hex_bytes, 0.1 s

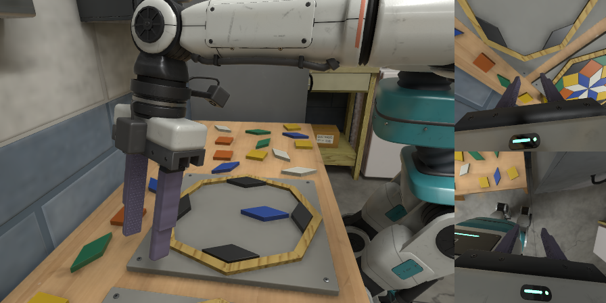R 436 29 950, 0 100 0, 40 0 92, 60. L -115 250 305, -19 97 -15, 73 4 -68, 55. Base. Camera 310, -1 39 92, 100 2 0

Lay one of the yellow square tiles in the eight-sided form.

80080080080080080087F7117A58747CD77E73A92B800800800
